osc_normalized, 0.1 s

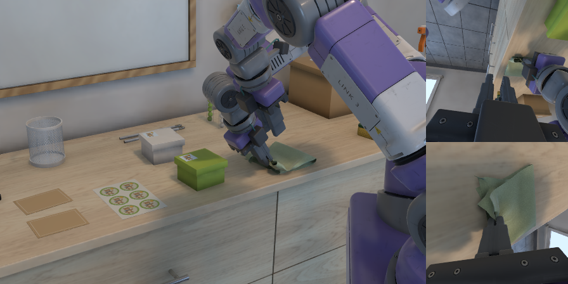R 337 -426 24, -38 -43 -82, -55 -61 57, 2. L 307 -280 161, -27 -42 -87, 74 -66 9, 16. Camera 208 827 581, 18 -91 -38, -98 -20 1

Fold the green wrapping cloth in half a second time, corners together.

[-0.013, -0.017, 0.007, 0.000, 0.000, 0.000, 0.66, 0.000, 0.000, 0.000, 0.000, 0.000, 0.000, 0.67]
